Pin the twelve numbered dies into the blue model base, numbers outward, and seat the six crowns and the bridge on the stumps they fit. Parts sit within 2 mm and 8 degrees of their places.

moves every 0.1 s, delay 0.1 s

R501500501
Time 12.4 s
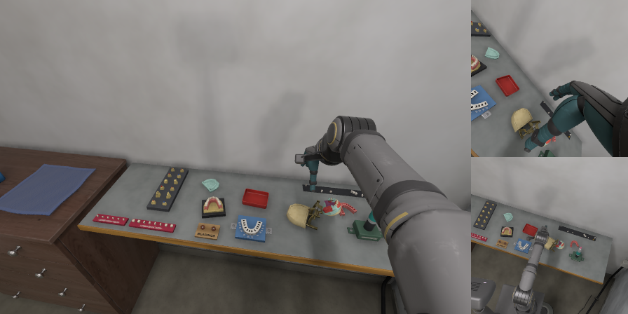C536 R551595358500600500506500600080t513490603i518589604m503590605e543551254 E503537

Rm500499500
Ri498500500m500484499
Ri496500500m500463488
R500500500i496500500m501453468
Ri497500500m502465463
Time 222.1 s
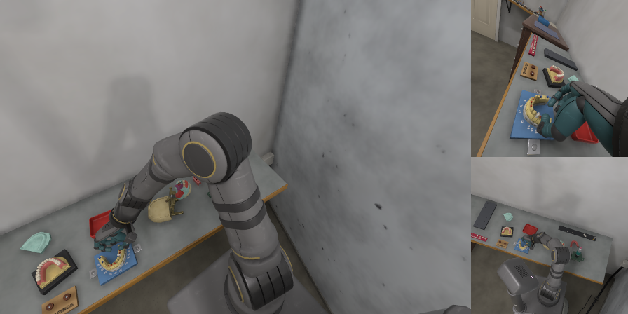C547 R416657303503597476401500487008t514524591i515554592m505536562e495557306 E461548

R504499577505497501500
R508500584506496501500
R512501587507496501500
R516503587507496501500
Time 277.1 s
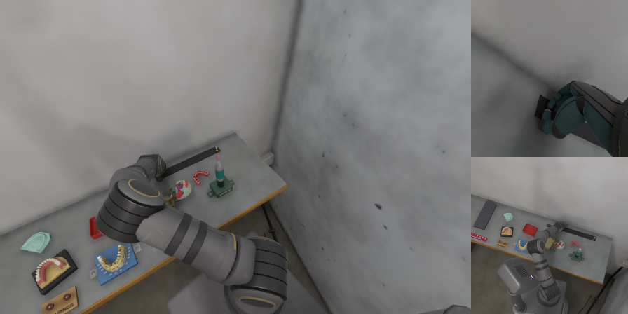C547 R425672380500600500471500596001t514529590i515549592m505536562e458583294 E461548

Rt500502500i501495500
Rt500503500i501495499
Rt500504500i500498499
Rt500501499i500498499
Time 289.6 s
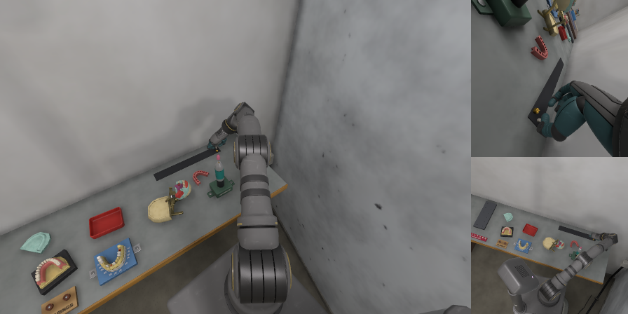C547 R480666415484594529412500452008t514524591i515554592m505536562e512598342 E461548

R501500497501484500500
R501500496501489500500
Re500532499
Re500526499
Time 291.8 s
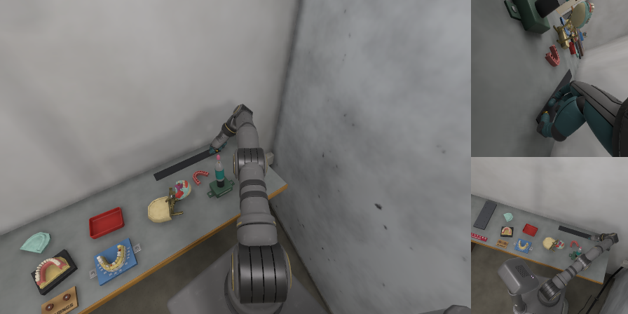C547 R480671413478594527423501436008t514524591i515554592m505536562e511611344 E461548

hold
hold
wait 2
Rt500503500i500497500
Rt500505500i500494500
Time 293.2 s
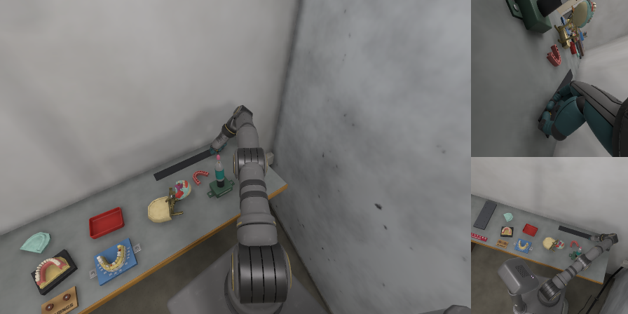C547 R480672413478594527423501436001t515528591i516546591m505537561e511610344 E461548

Rm500500497
Rm500500497
hold
hold
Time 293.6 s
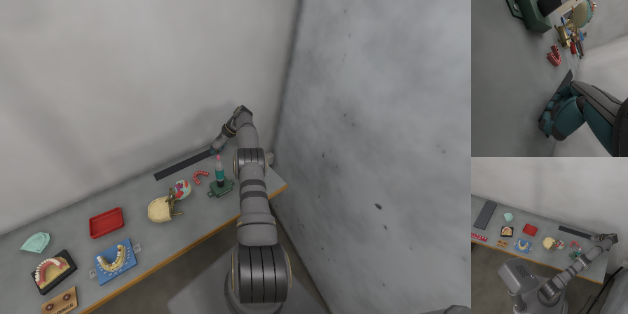C547 R480672413478594527423501436000t514528590i516546592m505537557e511610344 E461548

R499498500
R498497499
R494496497
R490497495
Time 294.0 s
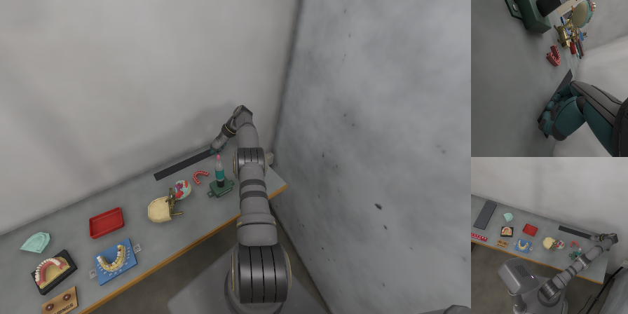C547 R479671413478594527423501436000t514528590i516546592m505537557e511610344 E461548

R487499494
R488501494
R491502495
R495502497
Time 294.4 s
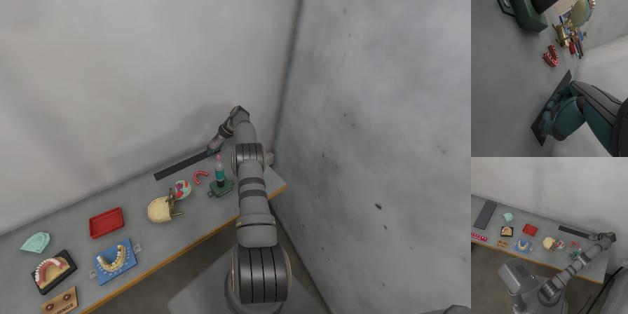C547 R476671412478594527423501436000t514528590i516546592m505537557e510606343 E461548

hold
hold
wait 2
R500500500t501503499m500500499
Rt500501500i500499500
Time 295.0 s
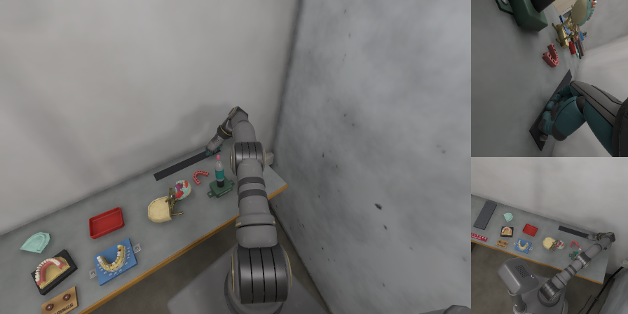C547 R475672411478594527423501436000t514528590i516546592m505537557e510604343 E461548

Rt500499500i500501500m500500501
Rt500498500i500502500m500500501
Rt500497500i500503500
Rt500494501i499508500m500500502
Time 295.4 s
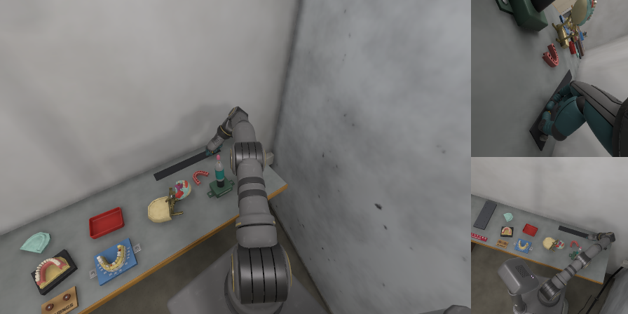C547 R475672411478594527423501436001t514528590i516547592m505537557e510604343 E461548

Rt500497500
Rt500499500m500500504
hold
Rm500500503
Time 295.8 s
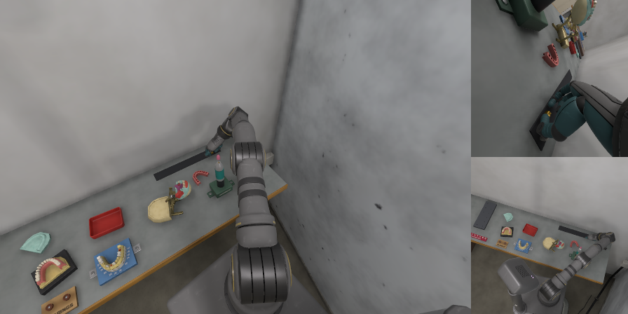C547 R475672411478594527423501436009t514524591i515554592m505536559e510604343 E461548

hold
hold
R499500501500502500500
R499500502499503500500
R498499503499504500500
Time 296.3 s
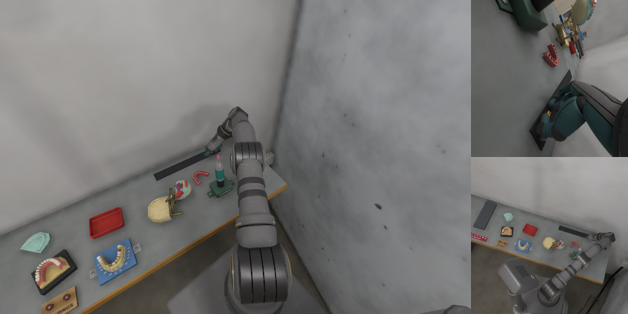C547 R475672411479594527423501436009t514524591i515555592m505536562e510604343 E461548

R498499503499504500500
hold
R499499501500502500500
hold
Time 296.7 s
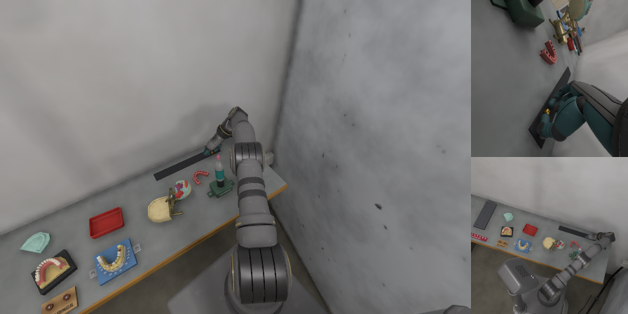C547 R475672412480594527420500440009t514524591i515555592m505536562e509605343 E461548

hold
R500500500
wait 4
Rt501505500i501494500
hold
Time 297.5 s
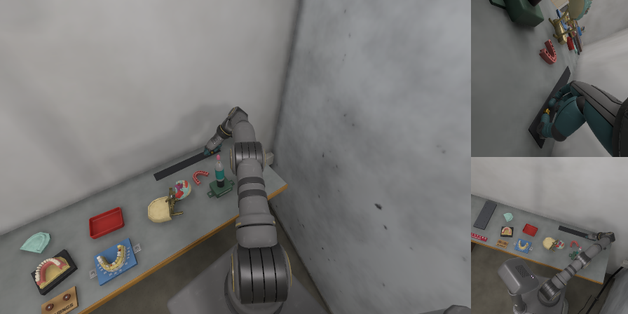C547 R475672412480594527420500440008t514524591i515555592m505536562e509604343 E461548

Ri500494500
Rt500502500i500494500
Ri501494500
Rt499497500i500499499
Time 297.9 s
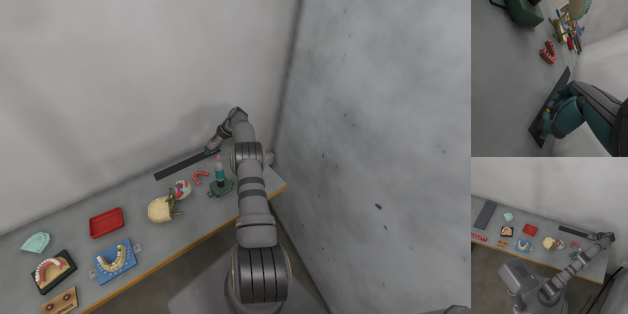C547 R475672412480594527420500440001t515529591i515547593m505536562e509604343 E461548

Rt500500498i500498497m500500499
Rt500502498m500500497
Rt501503499i501496499
Rm500500497
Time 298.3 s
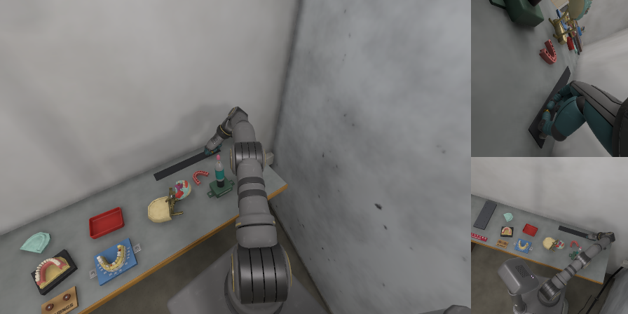C547 R475672412480594527420500440001t515528590i516546591m505536560e509604343 E461548

Rt500503499m500500497
hold
Rm500500498
hold
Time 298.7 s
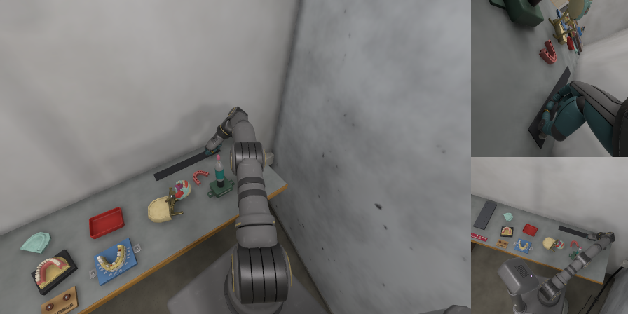C547 R475671412480594527420500440001t515527590i516545592m505536557e509604343 E461548

hold
hold
hold
R500501500
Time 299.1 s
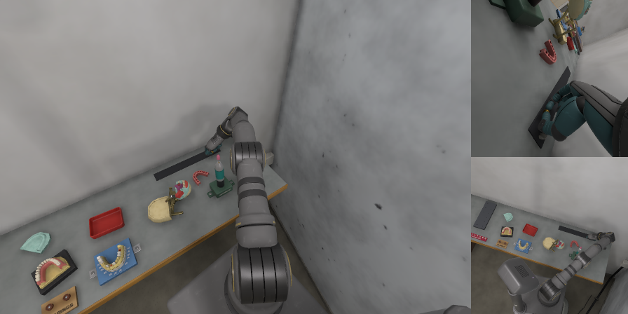C547 R475671412480594527420500440001t514527590i516545592m505536556e509604343 E461548

hold
hold
R500497500
R499493499
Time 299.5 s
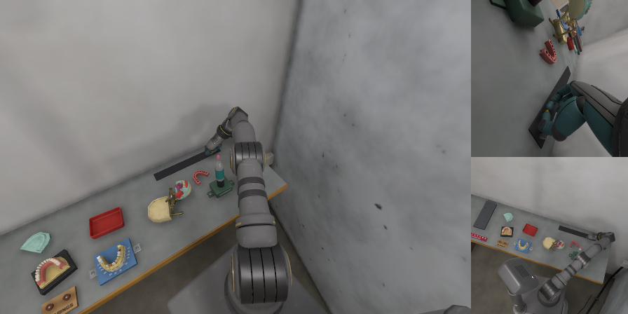C547 R475672412480594527420500440001t514527590i516545592m505536556e509604343 E461548

R498485498500501500500
R496475496500502500500
R490462491500504500500
R484451484500507500500
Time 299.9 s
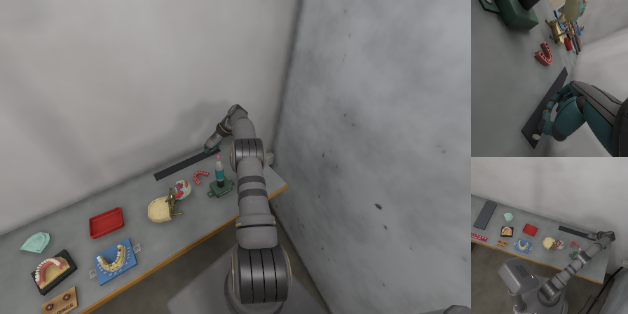C547 R474666411480594527419500441001t514527590i516545592m505536556e509598342 E461548

R475442474500510500500
R469436467500514500500
R464433460500518500500
R462433456500521500500
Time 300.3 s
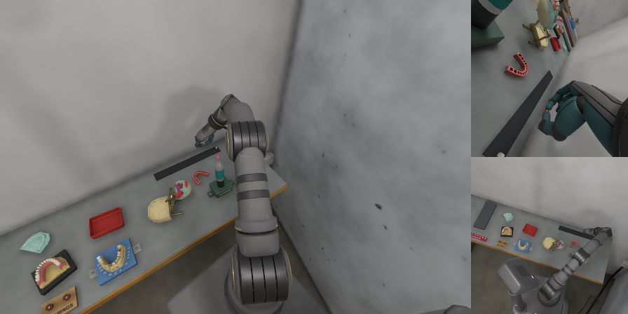C547 R467650404483594530413500450001t514527590i516545592m505536556e508582335 E461548

R460435452500525500500
R459438448499529500500
R458443445499534500500
R458449443499539500500
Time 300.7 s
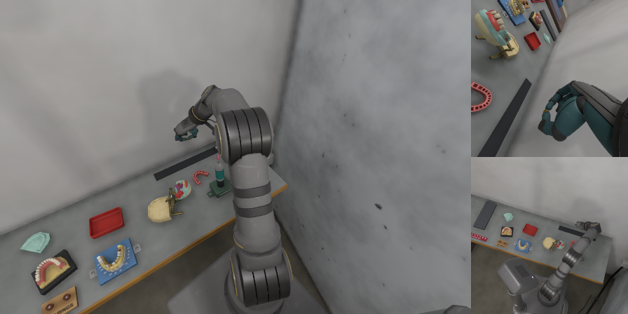C547 R455630390492594533403501475001t514527590i516545592m505536556e505561317 E461548

R461459444500540500500
R464467447500540500500
R468475452500539501500
R471482456500537501500t501503499i500497497
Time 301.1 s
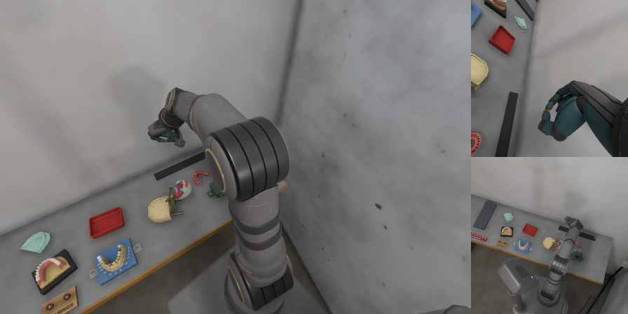C547 R444618373507594533401502516001t514527590i516545592m505536556e505550295 E461548

R474488460500536501500
R475492461500537501500
R476497460501540501500
R476500459501545501500
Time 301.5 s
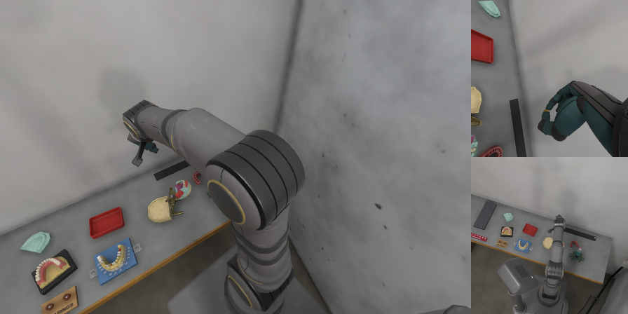C547 R436614360519594528414502551001t515527590i516545591m505536556e507548285 E461548

R476505457502549501500
R476510456502553501500
R477516455503555500500
R479522454502556500500
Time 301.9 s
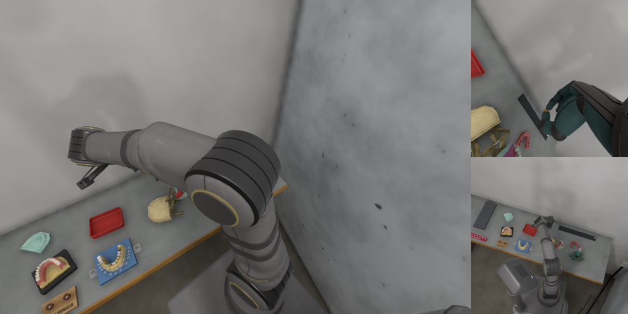C547 R429616346530594516449502586001t515527590i516545591m505536556e502549286 E461548

R481527454502556500500
R484531455501555500500
R486535456501555500500
R488538457500555499500
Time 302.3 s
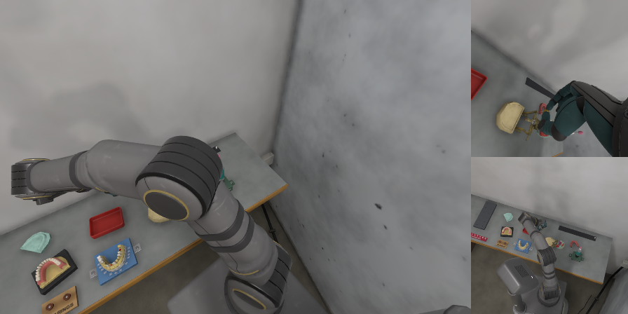C547 R423626329533594496512500599001t515527590i516545591m505536556e481558291 E461548

R489541458500555499500
R490544458500555499500
R492546459500555500500
R493548460500554500500
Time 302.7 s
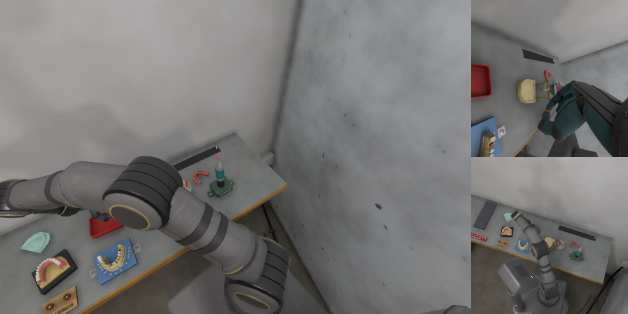C547 R420637317527594480559500581001t515527590i516545591m505536556e469567292 E461548

R494547465500549500500
R495546470500542500500
R497541478500531500500
R499535486500521500500
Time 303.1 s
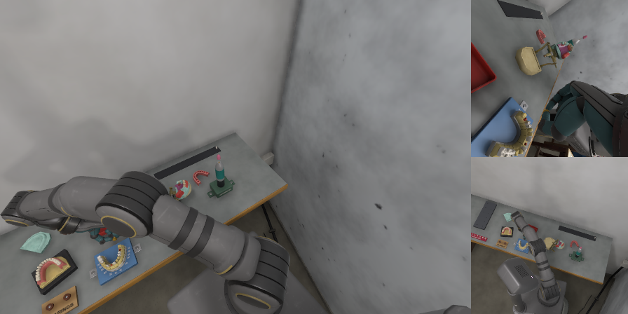C547 R418652306514594469591500542001t515527590i516545591m505536556e461578294 E461548

R500525493
R501517497
R501509500
R501505500
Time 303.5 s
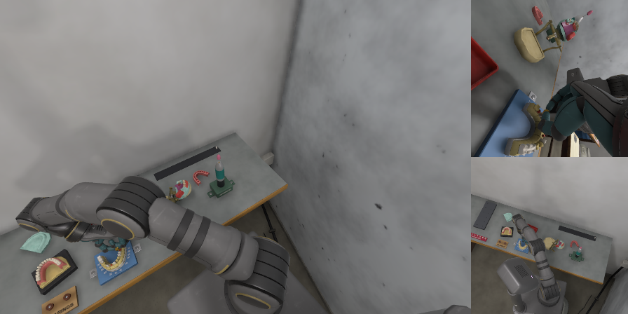C547 R417660303510594468596499529001t515527590i516545591m505536556e458583295 E461548

hold
hold
hold
hold
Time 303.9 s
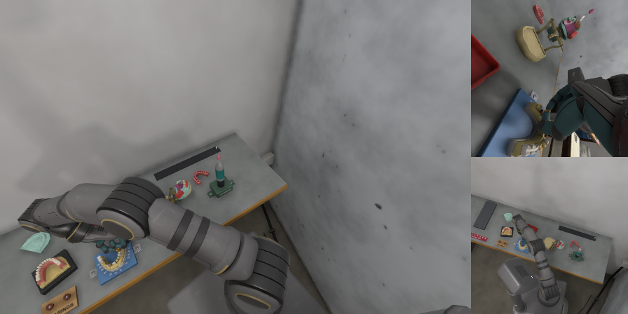C547 R417661303510594468596500529001t515527590i516545591m505536556e458583295 E461548

hold
hold
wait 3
R501499501
hold
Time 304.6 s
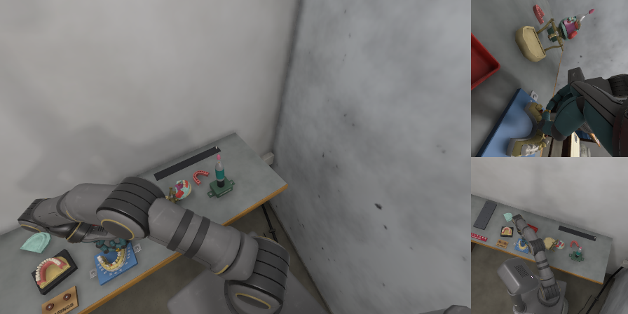C547 R417661303510594468596500529001t515527590i516545591m505536556e458583295 E461548

hold
R501500502
R502501502
R502503503
R502503502
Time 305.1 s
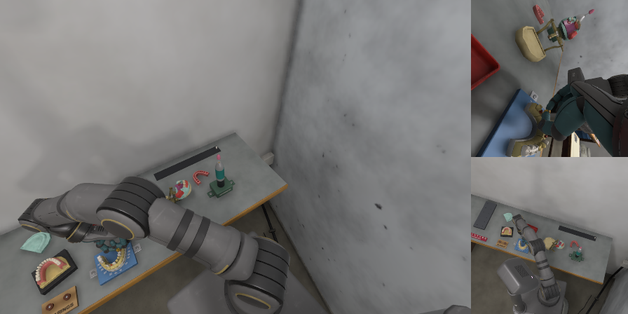C547 R417661303510594468596500529001t515527590i516545591m505536556e458583295 E461548

hold
R501501501
Ri500497499
hold
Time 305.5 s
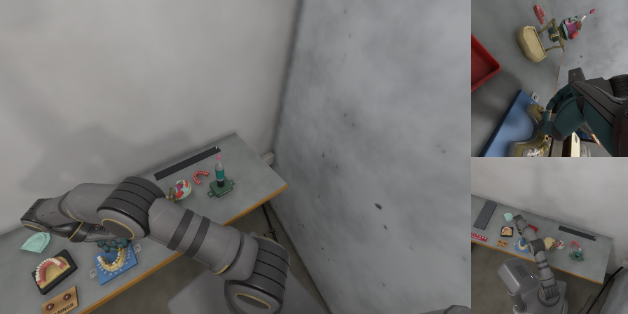C547 R418662303510594468596500529001t515527591i516545591m505536556e458583295 E461548

hold
hold
hold
hold
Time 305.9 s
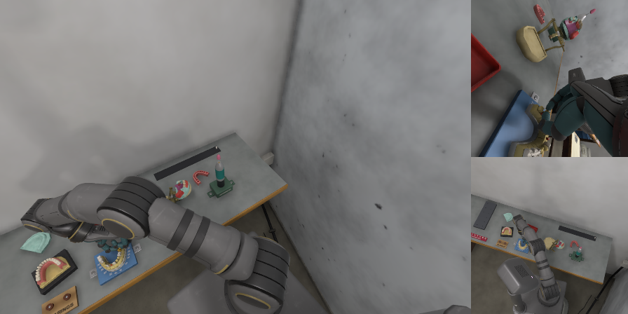C547 R418662303510594468596500529001t515527590i516545592m505536556e458583295 E461548

hold
hold
R501500500
R501501500
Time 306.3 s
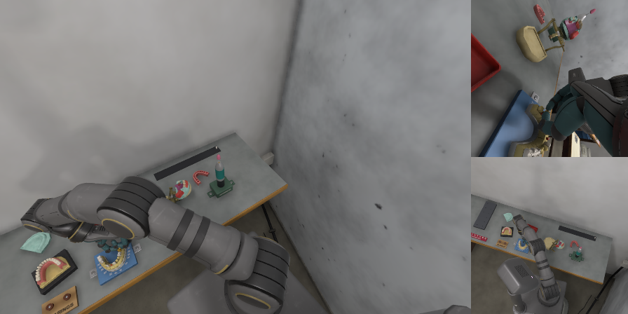C547 R418662303510594468596500529001t515527590i516545592m505536556e458583295 E461548

hold
hold
hold
hold
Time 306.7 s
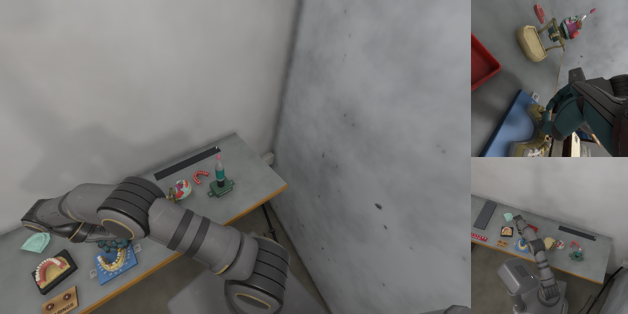C547 R418662303510594468596500529001t515527590i516545592m505536556e458583295 E461548

hold
hold
hold
hold
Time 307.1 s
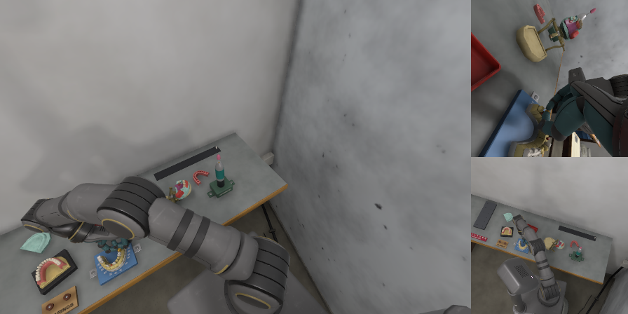C547 R418662303510594468596500529001t515527590i516545592m505536556e458583295 E461548

R500500500
R500499500
hold
R499499501
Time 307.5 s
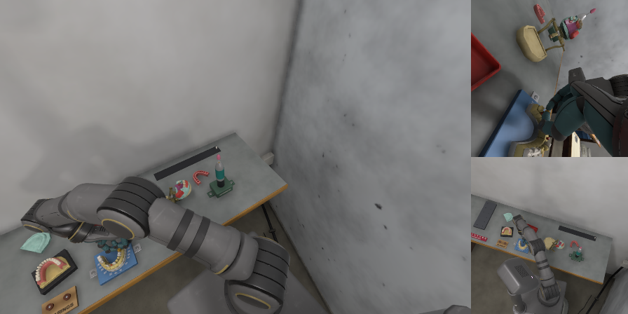C547 R418662303510594468596500529001t515527590i516545592m505536556e458583295 E461548

R499500501
R500501501
hold
hold
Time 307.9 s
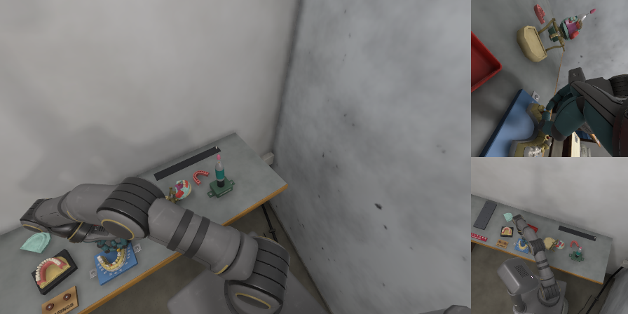C547 R417662303510594468596500529001t515527590i516545592m505536556e458584295 E461548

hold
hold
hold
hold
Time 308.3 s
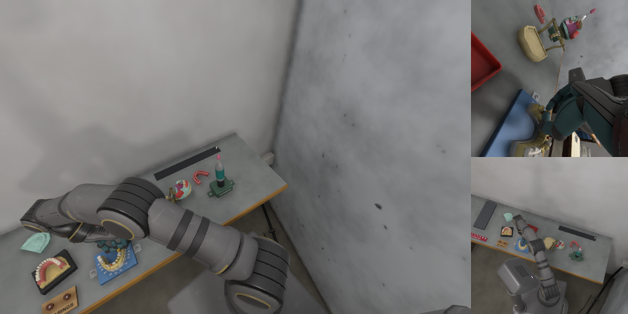C547 R417662303510594468596500529001t515527590i516545591m505536556e458584295 E461548

hold
hold
hold
R501499501
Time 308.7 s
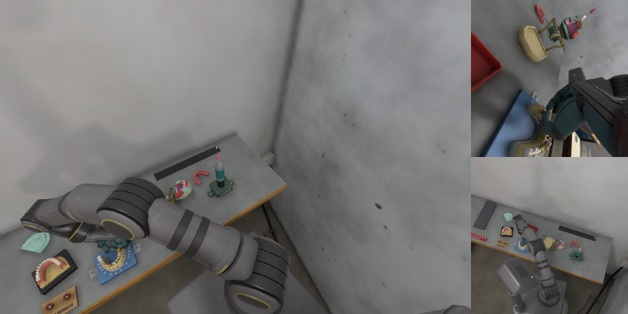C547 R417662303510594468596500529001t515527590i516545591m505536556e458584295 E461548

hold
hold
R501500501
R501501501
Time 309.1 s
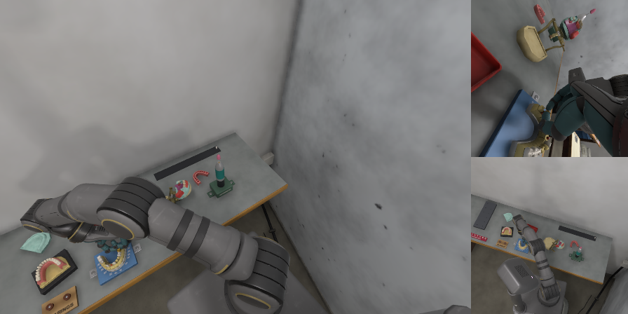C547 R417662303510594468596500529001t515527590i516545592m505536556e458583295 E461548

hold
R501501501
R501501501
hold
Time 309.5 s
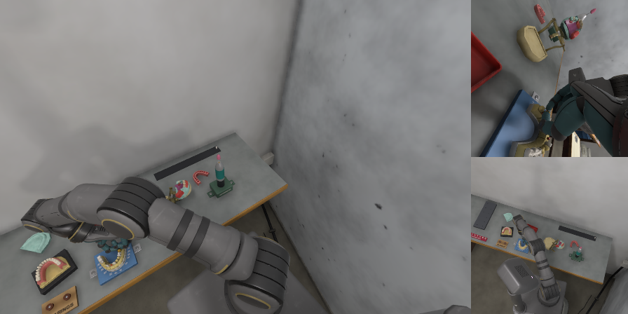C547 R418662304510594468596500529001t515527590i516545592m505536556e458584295 E461548

hold
hold
hold
hold
R501499501
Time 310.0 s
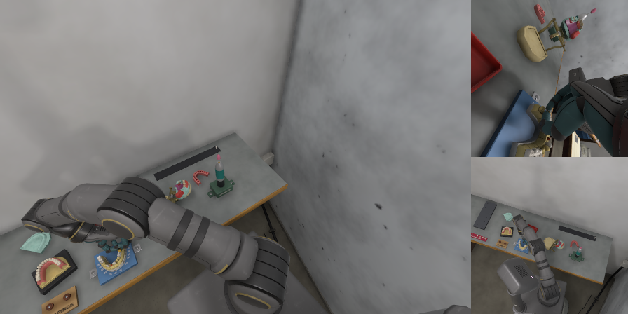C547 R418662304510594468596500529001t515527590i516545592m505536556e458584295 E461548

R501498500
R501497500
R500497499
R500499499
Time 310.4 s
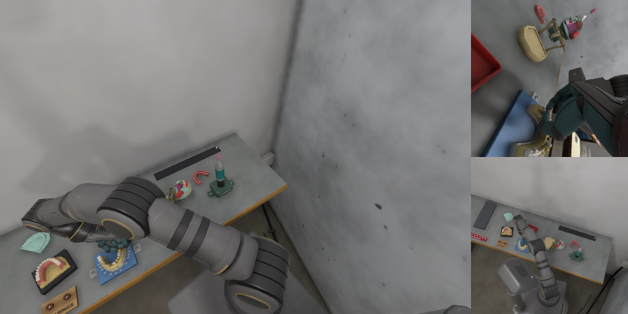C547 R418662304510594468596500529001t515527590i516545592m505536556e458583295 E461548

hold
R500501500
hold
hold
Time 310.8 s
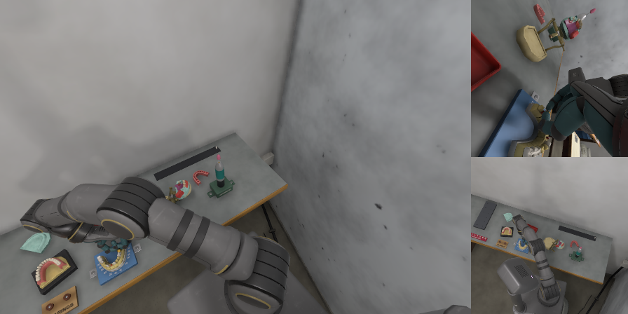C547 R417662303510594468596500529001t515527590i516545592m505536556e458583295 E461548

hold
hold
R501497500
R502494501
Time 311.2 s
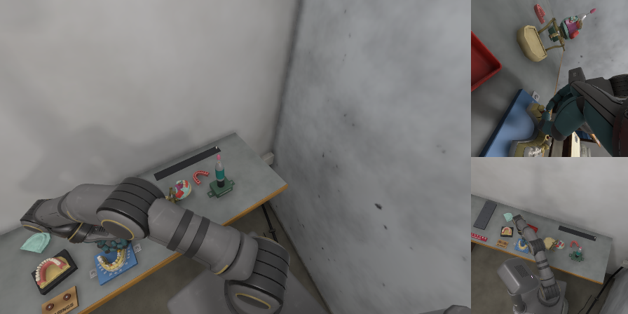C547 R417662303510594468596500529001t515527590i516545592m505536556e458584295 E461548

R507490503502501501500
R514488506505501502500
R527490511510501503500
R540495515515500504500
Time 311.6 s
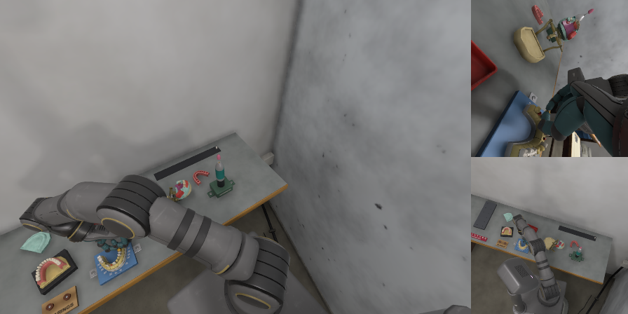C547 R419659304509595470596500528001t515527590i516545592m505536556e461578295 E461548

R551504519519500505500
R557511521521500506500
R551519520519500505500
R541523516515500504500
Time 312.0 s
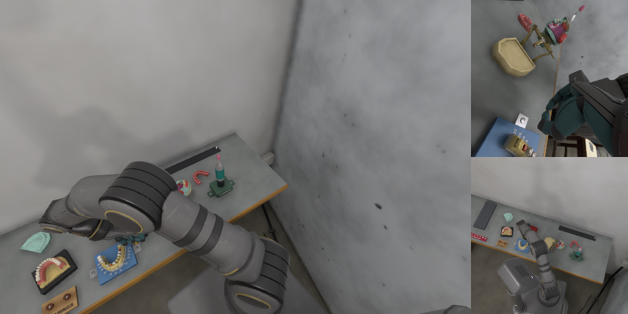C547 R431660309504599486596500528001t515527590i516545592m505536556e468569292 E461548

R526525510510500502500
R514524505
R507519503
R503514501
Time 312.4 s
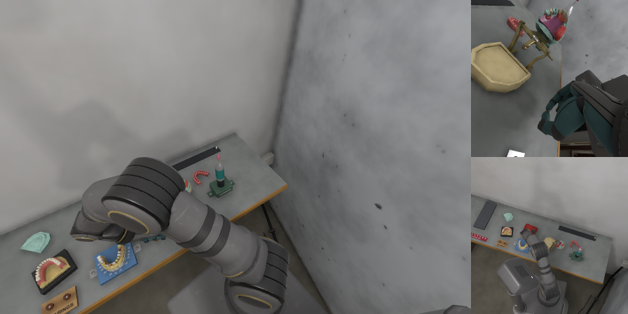C547 R441667314500600499596500528001t515527590i516545592m505536556e470565290 E461548

R501508501
hold
hold
hold
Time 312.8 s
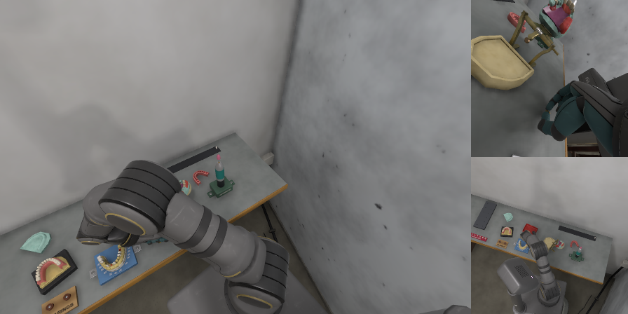C547 R442671314501600500596499528001t515527590i516545592m505536556e469567290 E461548

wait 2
R501501500
R500502500
R500504500
R500504500
R500504500
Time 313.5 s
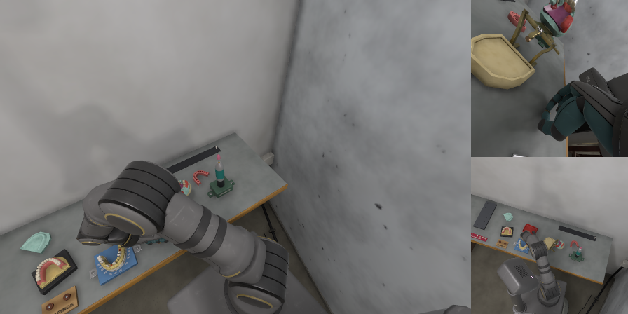C547 R442672314501600500596499528001t515527590i516545592m505536556e469567290 E461548

hold
R501499501
hold
R501498501
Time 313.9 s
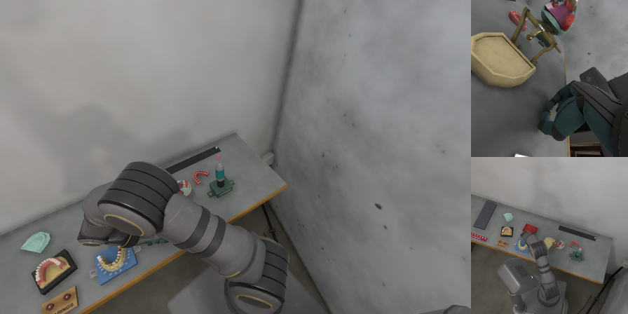C547 R442672314500600500596500528001t515527590i516545592m505536556e468568290 E461548

hold
hold
hold
Rt499502499i500498499
Rt500501500i500499500
